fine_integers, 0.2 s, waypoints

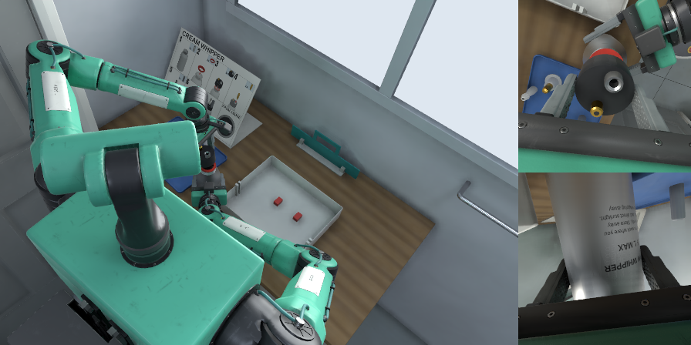R 502 290 107, 69 66 -30, -69 72 0, 79. L 497 300 238, 1 -11 -99, -100 -8 0, 66. Base. Camera -99 -277 1270, 51 31 -80, 60 -79 7
50182,29020,10746,-7158,17747,5169,7947,49706,30002,23801,22566,-20735,1252,6627,0,0,0

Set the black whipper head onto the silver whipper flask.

50224,28986,10782,-7202,17823,5134,6890,49680,29596,21789,22085,-20411,2150,5624,23,-36,-8
